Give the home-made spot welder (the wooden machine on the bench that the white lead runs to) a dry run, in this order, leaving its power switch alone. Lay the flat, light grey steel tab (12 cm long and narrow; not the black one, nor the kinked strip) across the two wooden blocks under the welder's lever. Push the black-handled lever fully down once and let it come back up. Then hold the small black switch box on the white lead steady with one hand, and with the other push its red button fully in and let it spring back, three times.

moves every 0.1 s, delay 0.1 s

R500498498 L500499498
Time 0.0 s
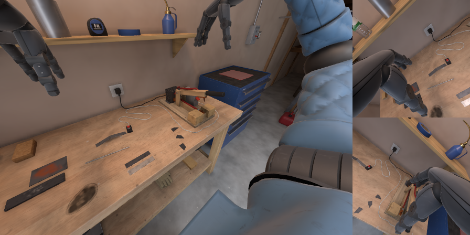C537 R531510365500600500436500577096t517487622i529606624m506607625r482607621e598516328 L434523313500600500564500423096t517513622i529394623m506393625r482393621e406498232

R499501498e496506505 L500502498e498510506
R499509499e490520513 L499509499e494528514
R499518501e486532517 L498518500e492542519
R498524501e486537517 L498525501e493547520
R499525498e486538516 L500526499e494547520
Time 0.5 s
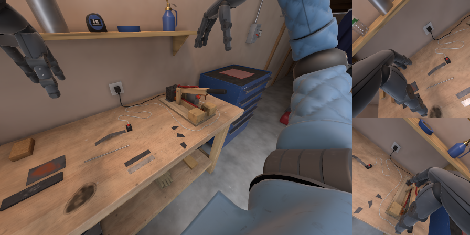C537 R532511364500600500436500577096t517487622i529606624m506607625r482607621e596519331 L434524312500600500564500423096t517513622i529394623m506393625r482393621e404503235

R501523496e488535514 L501524497e495546519
R501519496e492527509 L501519496e498540518
R501513497e494519506 L501513497e500531514
R502504496e496510503 L501506497e501516508
hold
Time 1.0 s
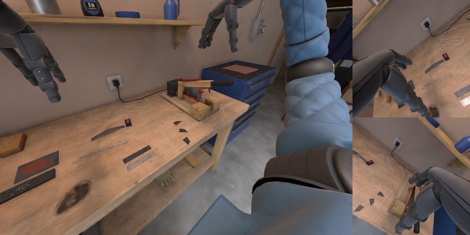C537 R535510360500600500436500577096t517487622i529606623m506607625r482607621e594524333 L438524308500600500564500423096t517513622i529394623m506393625r482393621e405514241

hold
hold
hold
L499500499
Rm500497500
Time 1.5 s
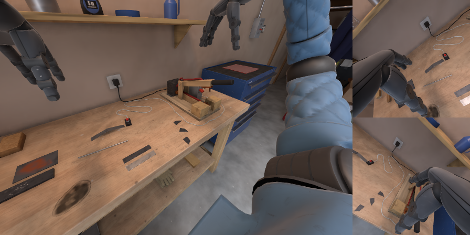C537 R535510360500600500436500577096t517487622i529606623m506607625r482607621e594524333 L438523308500600500564500423096t517513622i529394623m506393625r482393621e405514241

Rm500480498r501487501
Rm500453484r503461495
Ri500499500m500444461r505440469
Rm500460455r504449452
Rm500484468r501475453
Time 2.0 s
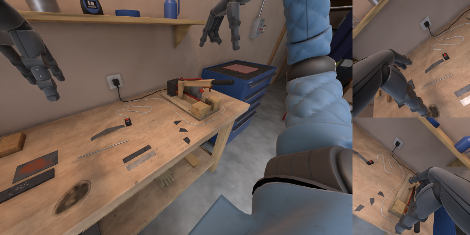C537 R535510360500600500436500577074t517487622i529605624m506552598r487553604e594524333 L438523308500600500564500423096t517513622i529394623m506393625r482393621e405514241

Rm500497486
Rr500500491
R499499498t500501500i500497501r500500498
R493507494t500506502i499489502r500500499
R484517488500501500500t500512502i498484499
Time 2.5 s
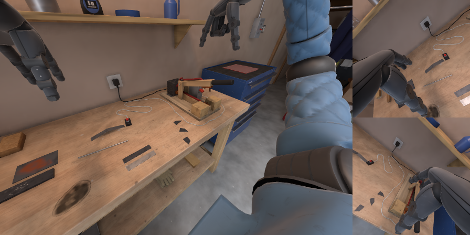C537 R535510359500600500436500577070t517487622i529603624m506544575r487540567e594524333 L438523308500600500564500423096t517513622i529394623m506393625r482393621e405514241

R476527483500502500500t500514501i499487497
R470533480500502500500t500510499i499489491
R468535479500502500500t500508495i499489486
R467535478500502500500t500510487i499489488
R467536478t500512485i499490493
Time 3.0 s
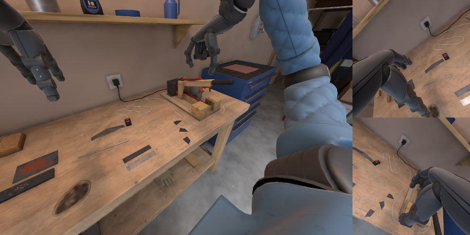C537 R520527350500600500439500579039t517505621i527579613m506544575r487540567e594529334 L438523308500600500564500423096t517513622i529394623m506393625r482393621e405514241

R468536478500502500500t500510489i499495498
R468536479t500510495i500496500e484503509
R468535479500502501500t500501500i500497499m500500499e480502510
R468535478500502501500t500499499i500499500e476502512
R468535478500502500500t500503499i500499500
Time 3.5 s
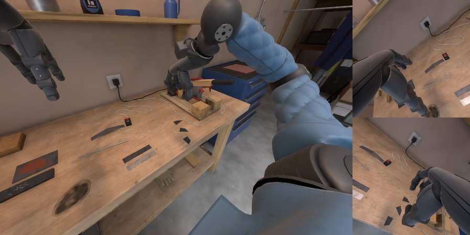C537 R503547339500600500442500582022t517519609i526571609m506544575r487540567e587531338 L438523308500600500564500423096t517513622i529394623m506393625r482393621e405514241

R468535478500502500500i500499500
R467536479i500499500 L500499498
R467536479500502501500t500504499i499494498r500500499
R468535478t500499500i500499500
R468535478500502500500t500501500i500498500r500499500e455511507
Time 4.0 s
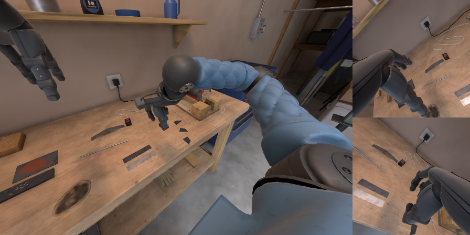C537 R485568328500600500445500584016t517523607i526567608m506544575r487540566e568534345 L438523308500600500564500423096t517513622i529394623m506393625r482393621e406514241

R468536478500502500500t500500501i500503501r500500501
R468535479500502500500
R469535479500502500500
R474529482
R480522486501501501500
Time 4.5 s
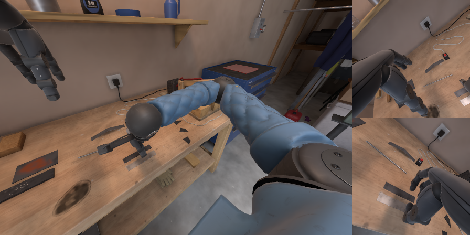C537 R468588316501600500448501585017t517523608i526570609m506544575r487540567e542543346 L438523308500600500564500423096t517513622i529394623m506393625r482393621e406514241

R489512492
hold
R500499499
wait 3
R501498499
R501497498
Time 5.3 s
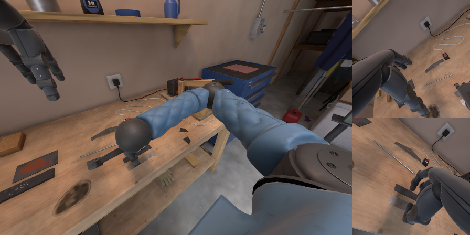C537 R463593314500600500449500586017t517523608i526570609m506544574r487540567e535547344 L438523308500600500564500423096t517513622i529394623m506393625r482393621e406514241

R501497498
hold
hold
R501510499
R501520499e502509500
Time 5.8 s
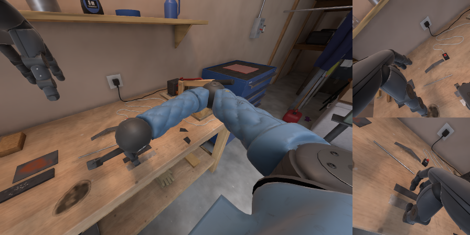C537 R464593314500600501449499586017t517523608i526570609m506544574r487540567e535547344 L438523308500600500564500423096t517513622i529394623m506393625r482393621e406514241

R501522500
R501519500
R501514499
R501509498
R501505498
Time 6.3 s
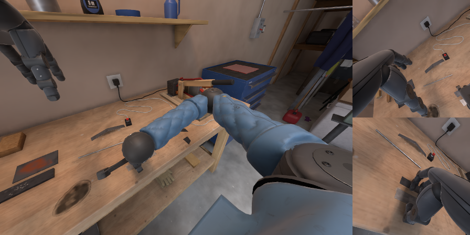C537 R464604314500600500449500586017t517523608i526570609m506544574r487540567e535552344 L438523308500600500564500423096t517513622i529394623m506393625r482393621e406514241

R500503499
hold
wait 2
R500501499t500505500i499495500
hold
R501502499
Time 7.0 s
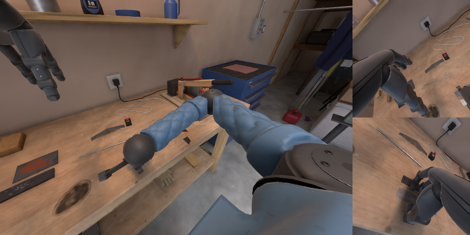C537 R464605314500600500449500586016t517524607i526569609m506544574r487540567e535553344 L438523308500600500564500423096t517513622i529394623m506393625r482393621e406514242

Ri499496500
Ri499496501
Rt500502501i499496501
R501500499500500499500t500499500i500499500
R501495499501500497500t501502499i500498498m500500499r500500498
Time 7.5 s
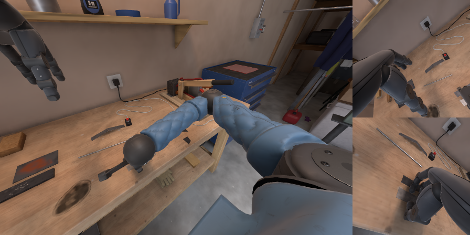C537 R464605314499600500449499586010t517527607i525563609m506544574r487540567e536553344 L438523308500600500564500423096t517513622i529394623m506393625r482393621e406514242

R500487499503500495500t501504498i500496497m500500497r500500497e489488499
R499475498505500494500e483471498
R500468499507500493500t500505498i499495498m500500497r500500497e481456496
R505465505507500492500m500500497r500500497e490449495
R512465513506500491500m500500497r500500497e503449495
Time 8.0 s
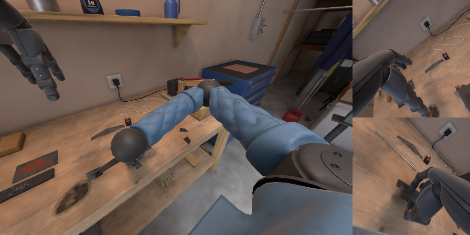C537 R464596314508599507449498586009t517528607i525563608m506544571r487540564e529541343 L438523308500600500564500423096t517513622i529394623m506393625r482393621e406514241

R521473524505500493500m500500497r500500497e522455498
R530483533504500495500e539474503
R534489538503500497500t501505498m500500497r500501497e549492506
R535491540502501497500e553500505
R534492540502501497500e553504503
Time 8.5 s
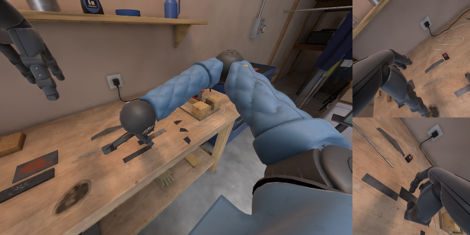C537 R477584329519597516448496586009t517528607i525563609m506544567r487541559e544523344 L438523308500600500564500423096t517513622i529394623m506393625r482393621e406514241

R534491539502500497500m500500497r500501498e552505499
R534492539503500497500e549506496
R534491539503500498500
R534491539503500498500
R534491539503501497500
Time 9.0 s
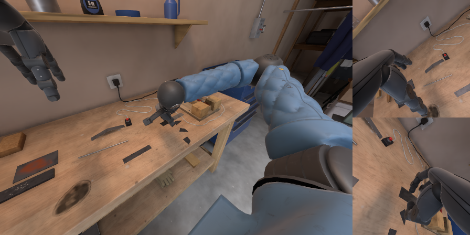C537 R495580352524595520449495586009t517528607i525563609m506544563r487542556e572526343 L438523308500600500564500423096t517513622i529394623m506393625r482393621e405514241

R534492539502501497500
R532492538502500497500
R526492530502500498500
R518493521502500498500
R510496510
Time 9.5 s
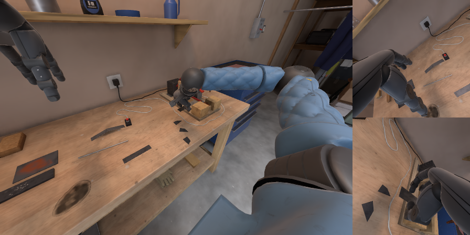C537 R512577373529593523449495586009t517528607i525563609m506544563r487542556e590532336 L438523308500600500564500423096t517513622i529394623m506393625r482393621e405514241

R503498502501500500500
hold
hold
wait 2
R499498497
R498498497
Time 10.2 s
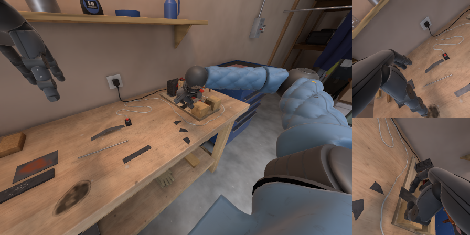C537 R515576376529593524449494586009t517528607i525563609m506544563r487542556e592533336 L438523308500600500564500423096t517513622i529394623m506393625r482393621e405514241

hold
hold
hold
R511501507501500499500
R522503516502500497500
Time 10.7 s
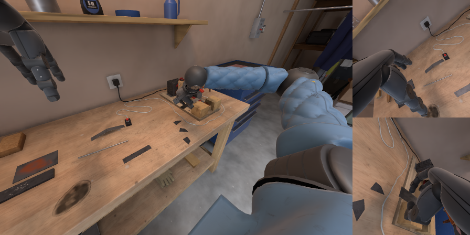C537 R515576376529593524449494586009t517528607i525563609m506544563r487542556e592533336 L438523308500600500564500423096t517513622i529394623m506393625r482393621e405514241

R529505521503500496500
R530505522503500496500
R529505521504500496500
R526505520504500496500
R524506517504500495500
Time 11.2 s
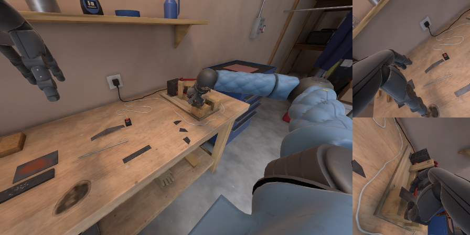C537 R531580389536589529448493585009t517528607i525563609m506544563r487542556e601538331 L438523308500600500564500423096t517513622i529394623m506393625r482393621e405514241

R521505515504500495500
R518505513504500496500
R515505511504500496500
R510506506
R504507502501500498500
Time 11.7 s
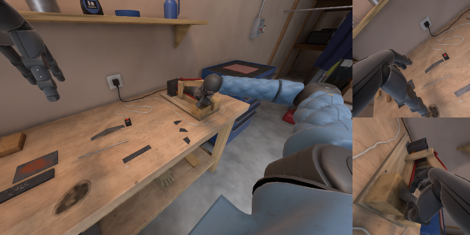C537 R541583397543583535448491585009t517528607i525563609m506544563r487542556e605541328 L438523308500600500564500423096t517513622i529394623m506393625r482393621e405514241

R501504500
R500500499
hold
hold
Rt501503499i500497499
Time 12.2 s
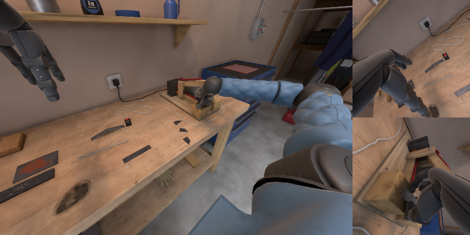C537 R542585398544583535448492585009t517528608i525563608m506544563r487542556e605542328 L438523308500600500564500423096t517513622i529394623m506393625r482393621e405514241

R500500499500500501500t500500499i500500501
Rt500499500i500501500
Rt500498500i500502501
Rt500497500i500504500
R500499498t500496501i501505501
